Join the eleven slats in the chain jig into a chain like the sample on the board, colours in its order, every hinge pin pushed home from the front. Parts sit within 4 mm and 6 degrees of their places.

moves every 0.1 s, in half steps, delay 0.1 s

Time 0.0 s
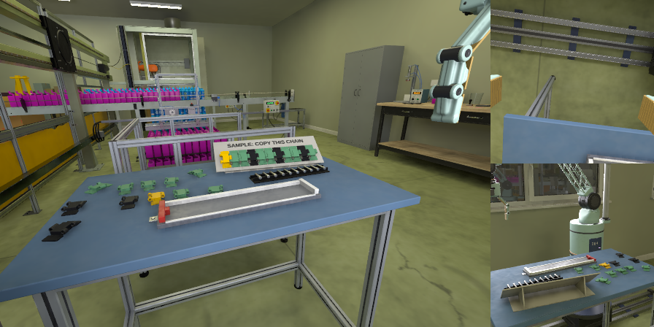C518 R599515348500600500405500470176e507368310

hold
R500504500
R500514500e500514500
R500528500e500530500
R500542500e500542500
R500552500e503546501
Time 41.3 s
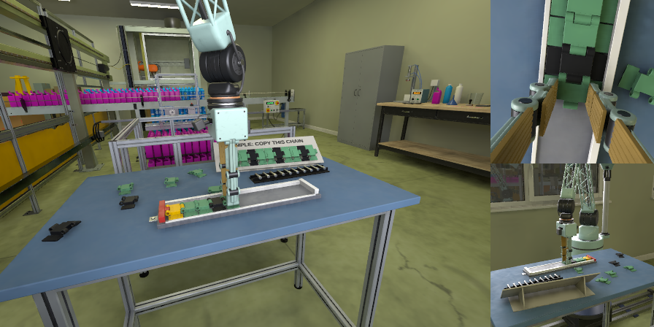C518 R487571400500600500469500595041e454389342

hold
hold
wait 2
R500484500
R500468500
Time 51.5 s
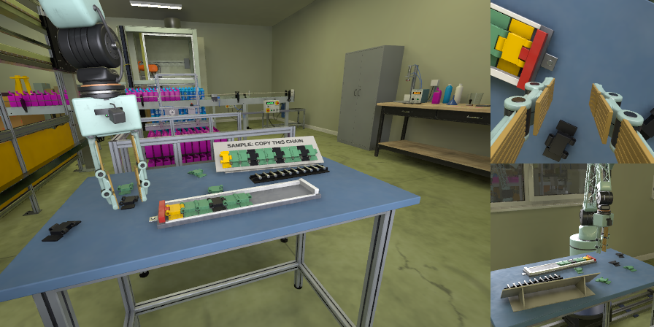C518 R421562383503600501421503439052e415376323

R389502468497420508500
R391504472499422507500
R400512475499430507500
R416520476497440508500
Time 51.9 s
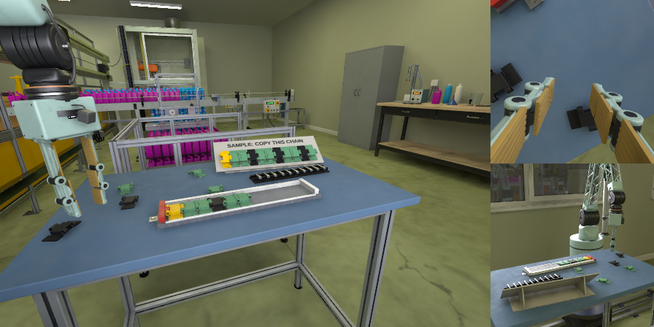C518 R395563377503600501473502404052e402375320

R444520485497460508500
R469512493497480508500
R488504496498494505500
R496502500498498505500
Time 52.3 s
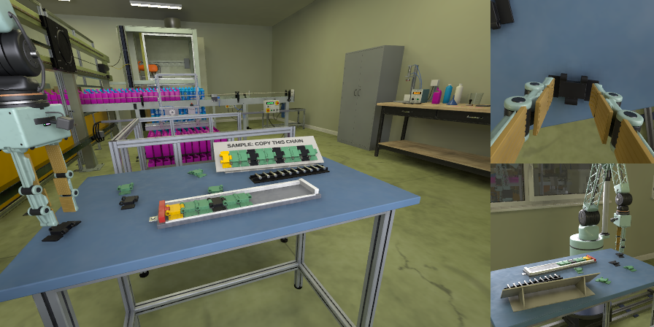C518 R386566374502600501498501400052e398376322

hold
hold
R499516503
R499530503
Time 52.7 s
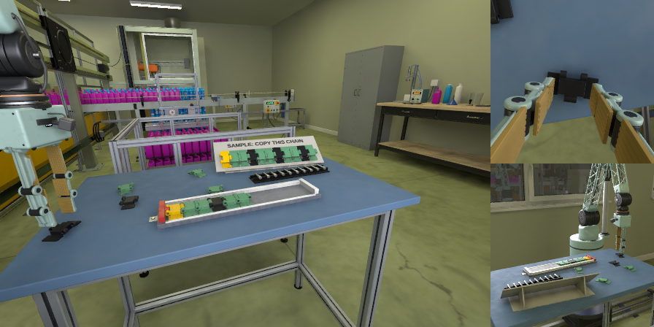C518 R385566374500600500499500400052e399377324

R497536503
R499526498
R500518500
R500510500
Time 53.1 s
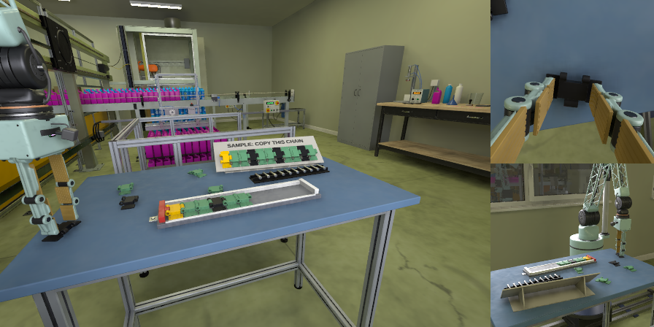C518 R385572374500600499499499400052e397379330

R500504500
R500502500
hold
hold
